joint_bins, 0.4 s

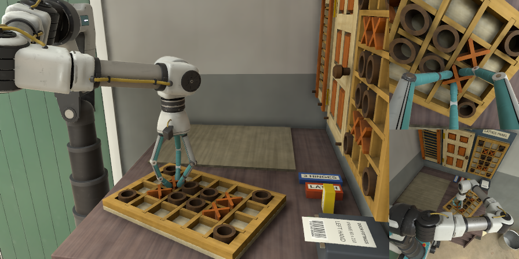R joints 67 72 -81 108 -100 80 64, 415 -324 35, -3 1 -100, -89 46 3, 17, tips 0 -10 198, 15 8 199, -16 8 199. Torso joints 442. Base. Camera 600 -1120 458, -15 93 -32, 99 14 -4

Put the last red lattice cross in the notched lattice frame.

137 134 136 133 137 143 126 64 128 117 129 134 132 128 122 132 128 128 128 128 128
